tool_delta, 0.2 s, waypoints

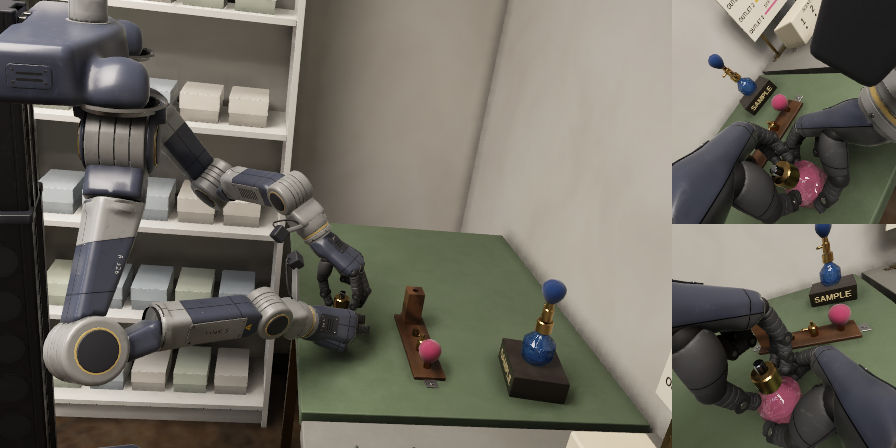R 81 666 1104, 9 57 82, 99 0 -10, 52, tips 16 14 124, 24 81 125, 7 81 125, -10 43 55, -22 42 50. L 82 623 1108, 11 99 3, -92 9 39, 33, tips 15 -22 124, 24 -71 126, 6 -70 126, -10 -42 60, -21 -40 55. Base. Camera 697, 4 38 92, 99 -11 0

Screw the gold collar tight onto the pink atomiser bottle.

R498500501500500500485t501532492i498483497m499484497r500500500l501499500 L500500501496494445501t500500500i500500500m500500500r500500503l500500502 B500500500
